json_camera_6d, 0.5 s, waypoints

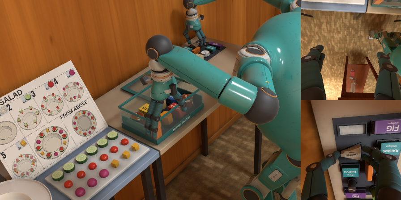R 230 -295 2093, 16 76 63, 73 34 -59, 54, tips 0 -36 146, 12 35 147, -12 35 147. L 51 58 1190, 12 83 55, 67 -48 57, 126, tips 0 75 145, 12 -74 147, -12 -74 147. Base. Camera 960, -12 -83 -55
{"right": {"position": [0.230, -0.295, 2.093], "rotation": [0.660, -0.559, 0.502, 0.733, 0.336, -0.591], "gripper": 0.054, "thumb": [0.000, -0.036, 0.146], "index": [0.012, 0.035, 0.147], "middle": [-0.012, 0.035, 0.147]}, "left": {"position": [0.051, 0.058, 1.190], "rotation": [-0.731, -0.298, 0.614, 0.671, -0.475, 0.569], "gripper": 0.126, "thumb": [0.000, 0.075, 0.145], "index": [0.012, -0.074, 0.147], "middle": [-0.012, -0.074, 0.147]}, "base": [0.000, 0.000, 0.000]}

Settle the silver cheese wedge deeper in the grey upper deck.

{"right": {"position": [0.230, -0.294, 2.094], "rotation": [0.660, -0.558, 0.502, 0.734, 0.336, -0.591], "gripper": 0.031, "thumb": [0.000, -0.021, 0.143], "index": [0.012, 0.024, 0.145], "middle": [-0.012, 0.024, 0.145]}, "left": {"position": [0.051, 0.058, 1.190], "rotation": [-0.731, -0.298, 0.614, 0.671, -0.475, 0.569], "gripper": 0.126, "thumb": [0.000, 0.075, 0.145], "index": [0.012, -0.074, 0.147], "middle": [-0.012, -0.074, 0.147]}, "base": [0.000, 0.000, 0.000]}
